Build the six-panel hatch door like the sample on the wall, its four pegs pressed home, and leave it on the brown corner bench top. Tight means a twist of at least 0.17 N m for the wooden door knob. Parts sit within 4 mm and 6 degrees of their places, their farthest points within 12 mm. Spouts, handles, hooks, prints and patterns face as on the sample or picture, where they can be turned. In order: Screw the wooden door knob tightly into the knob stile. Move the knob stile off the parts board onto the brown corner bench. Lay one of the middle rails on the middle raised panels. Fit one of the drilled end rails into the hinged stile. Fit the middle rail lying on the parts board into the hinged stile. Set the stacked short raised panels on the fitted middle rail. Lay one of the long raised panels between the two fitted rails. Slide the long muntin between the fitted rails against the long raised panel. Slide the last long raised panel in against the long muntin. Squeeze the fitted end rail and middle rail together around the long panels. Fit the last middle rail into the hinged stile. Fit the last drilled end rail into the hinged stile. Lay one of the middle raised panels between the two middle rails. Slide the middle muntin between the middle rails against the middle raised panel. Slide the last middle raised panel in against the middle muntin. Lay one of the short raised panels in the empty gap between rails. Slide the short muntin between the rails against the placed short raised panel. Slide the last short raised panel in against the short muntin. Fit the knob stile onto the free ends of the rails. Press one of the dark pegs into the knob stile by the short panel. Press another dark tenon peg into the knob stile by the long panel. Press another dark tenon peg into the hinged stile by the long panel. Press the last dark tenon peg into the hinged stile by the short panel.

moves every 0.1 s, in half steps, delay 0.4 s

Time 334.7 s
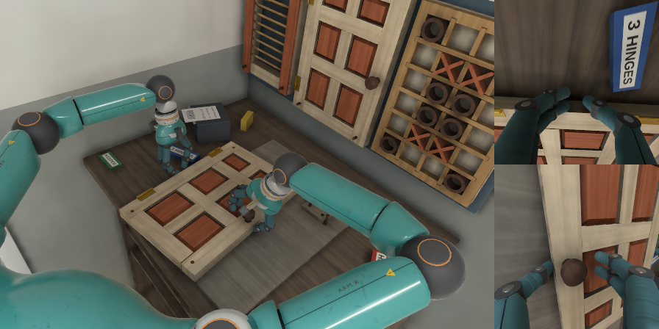C540 R508674407467590529432456559059t500458646i512535647m488534646e574615331 L460675452517598486564500577018t500518646i512483647m488482646e391625415

Rt500522498 Lm500501501
Rt500524497
Rt500526497
Rt500527497
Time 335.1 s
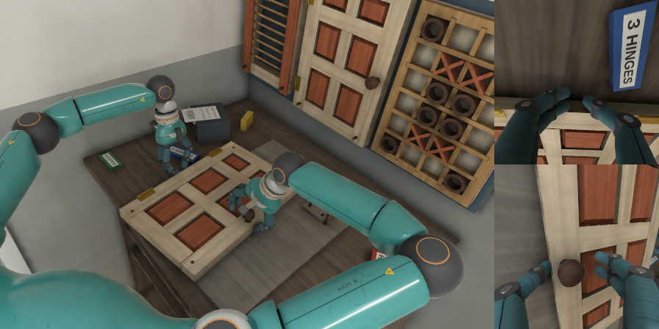C540 R507673407466590529432456558062t500455646i512535647m488534646e573615332 L460675452517598486564500576018t500518646i512483647m488482646e391625415

Rt500528496 Lm500501500
Rt500529496
Rt500530495
Rt500531494
Rt500531494
R487498510505500504500t500532493 L514498489
R494496505504500502500t500532493 L506500495499498498500
R500496497501500502500t500531493 L500500500500498500500
R507494492501500502500 L497498502
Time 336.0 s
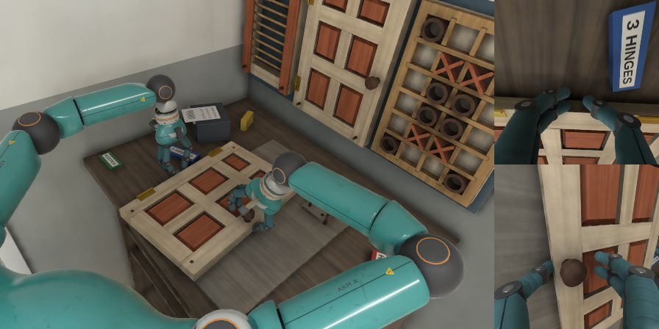C540 R508674407467590528432457559059t500459646i512535647m488534646e573615332 L460675452517598486565500576018t500518646i512483647m488483646e392625415

R507494490501500502500 L495494504
R498494484495500504500t500514495 L497478500
R485496476488498504500t500506497 L500464493
R472496469481498504500t500499500 L502462476502508499500
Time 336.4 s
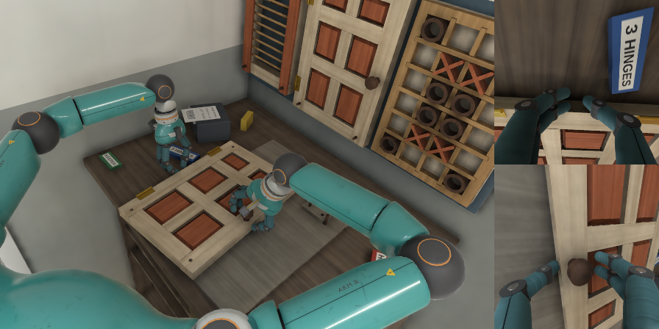C540 R509674406468591528432457559047t500470645i512535647m488534646e574615331 L459675453516598486564500577018t500518646i512483647m488484646e391625415

R464498459476498501500t500492502 L503470458503516498500
R461496454478498494500t500487504e485482526 L505482444503524498500
R461494454482498489500t500483504 L506492435505530496500m500499500
R471496464487498490500t500484503 L505498434504530495500
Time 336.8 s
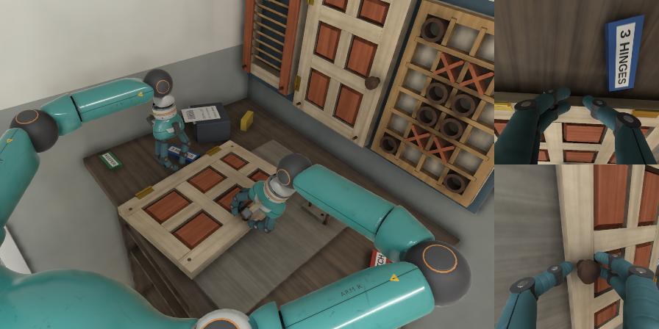C540 R509673402466591524432459561030t500488640i512535647m488535646e574615329 L458671453517598486564500577018t500518646i512483647m488484647e391623415

R480498477491498492500 L504500439502526496500
Rt500494501 L506500455500520497500
R499500498 L504502472502512499500
L502502486500506500500
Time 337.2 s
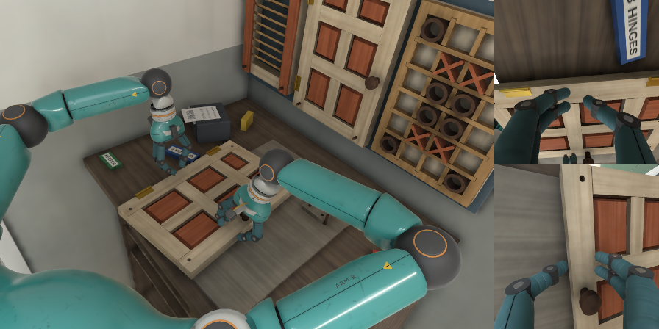C540 R500672392469595509430471566041t500476644i512535647m488535646e571612334 L460667441516598487577496564018t500518646i512483647m488484647e385620414

R500500500
hold
hold
hold
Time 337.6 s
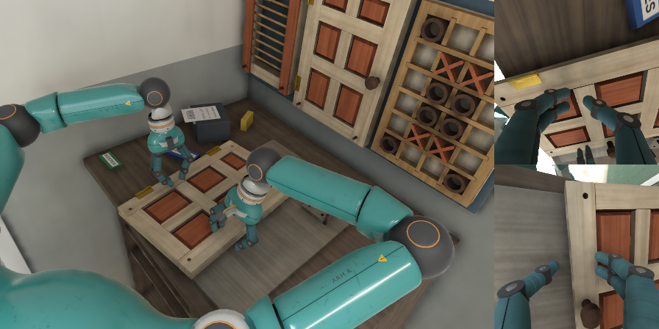C540 R498672389473596505429477566052t500465645i512535647m488535646e570611337 L461667431516598486585493552018t500518646i512483647m488483647e382620414

R490500507500502500500 L494510509
R481502514500504500500 L489518516
R484506512 L490518513500498500500
R494510505 L495512506
R500512500 L498510501
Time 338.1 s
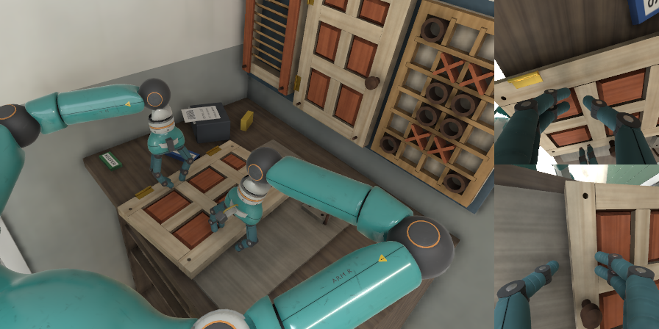C540 R498672389472596505429476566053t500465646i512535647m488535646e570611337 L461667430516598486586493551018t500518646i512483647m488483647e382620414

R502510499 L500510500
R502508499 L501510502
Rm500499501
hold
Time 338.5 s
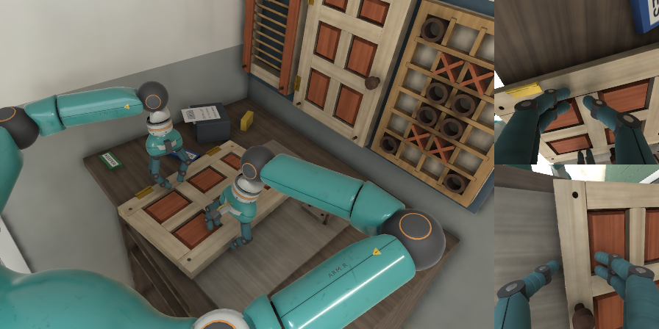C540 R495673391473596505430476567053t500465646i512535647m488535646e569611340 L459670433516598486585493552018t500518646i512483647m488483647e381622414

hold
R502508499m500498501 L501510502
R503508498
R505510496 L501512502
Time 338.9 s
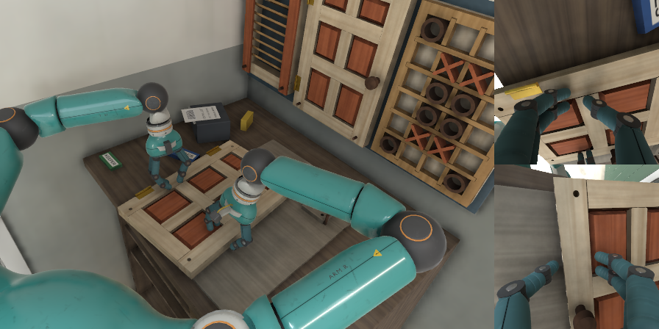C540 R495674391472596506430475567053t500465646i512535647m488536646e569611340 L459671432516598486585493552018t500518646i512483646m488483647e381623414

R505510496m500497501
R505512496m500496501 Li500499502
R506512495
R506512495m500494501 L501510504
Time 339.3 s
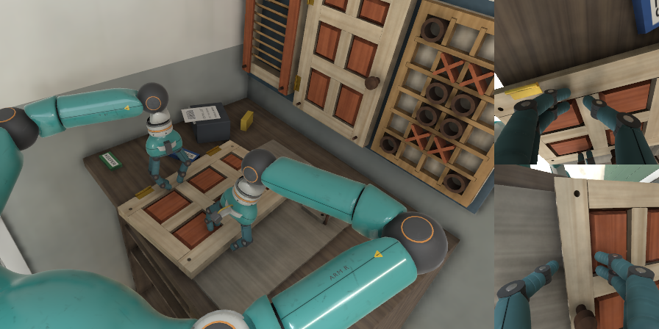C540 R495674391472596506430475567054t500465646i512535647m488536647e569611339 L459671432516598486585493552018t500518646i512483646m488483647e381623414

R506512495m500492500 Li500498502
R506510495m500491500 L499512506i500498502
R506510495m500489499
Rm500487499
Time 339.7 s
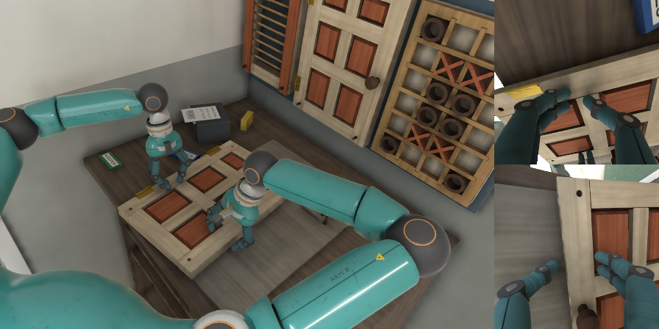C540 R496674390472596507430474567055t500465646i512535647m488539647e570612338 L459671432516598486585493552018t500518646i512484646m488483647e381623414

Rm500486498 Li500497503
Rm500485498
Rm500484498
Rm500490499 Li500496502
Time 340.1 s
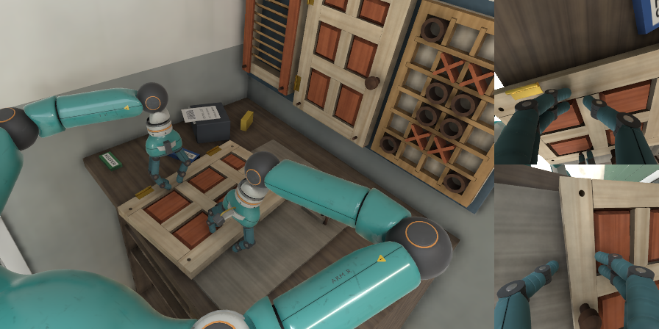C540 R497674390472596507430474567056t500465646i512535647m488541648e570612337 L459671433516598486585493552017t500518646i512484646m488483647e381623414

Li500496502
hold
R501506502503500500500 L500512503
R502502506511502504500m500493500 L501512502i500495502
R509500516514504512500 L503512500
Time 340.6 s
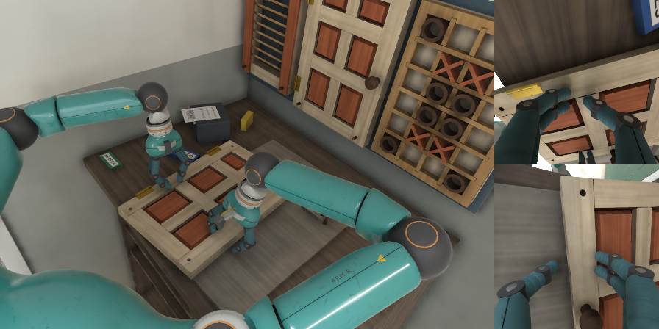C540 R497674390472596506430475567052t500465646i512535647m488534646e570612337 L459671433516598486585493552017t500518646i512484647m488483647e381623414

R514498525515504516500m500497500
R514500529511502512500m500501500
R511500532506500505500m500505500
R504500525502500503500m500506500 L502512499i500495502
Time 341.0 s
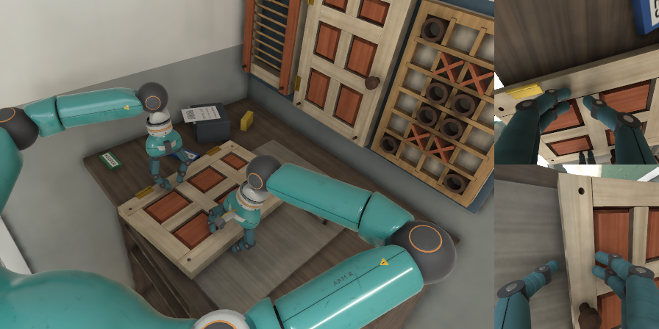C540 R497674391469594512431469566050t500465646i512535647m488530646e571612336 L459671433516598486585493552018t500518646i512484647m488483647e381622414

R496500518m500506500
R494500512501500502500 L503512498
R493498508 L505512496
Li500494503
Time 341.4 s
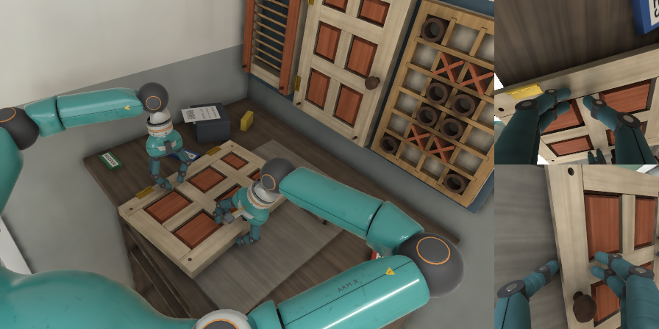C540 R499674397462591519435460564050t500465646i512535647m488530646e573614332 L459671433516598486585493552018t500518646i512484646m488483647e381622414

R496500505t500505500
Rt500506499 L503512498
Rt500507499
Rt500508499
